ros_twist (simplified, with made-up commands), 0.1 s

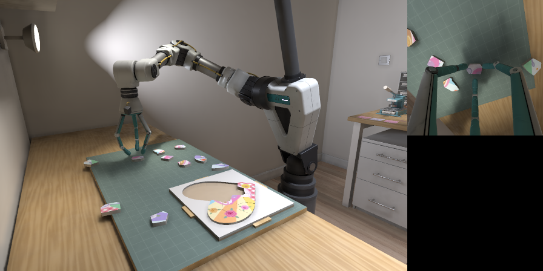R 632 -208 856, 0 0 -100, 68 -73 0, 43, tips 0 -28 200, 24 13 199, -24 14 199. Base. Camera 770 706 1169, -40 -87 -28, -90 43 -3

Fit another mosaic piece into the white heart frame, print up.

twist: {linear: {x: 0.004, y: -0.004, z: -0.058}, angular: {x: 0.00, y: 0.00, z: 0.00}}
gripper: {position: 0.042}
thumb: {thumb_x: 0.000, thumb_y: 0.000, thumb_z: 0.000}
index: {index_x: 0.000, index_y: 0.000, index_z: 0.000}
middle: {middle_x: 0.000, middle_y: 0.000, middle_z: 0.000}
cmd_vel: {linear: {x: 0.000, y: 0.000}, angular: {z: 0.00}}
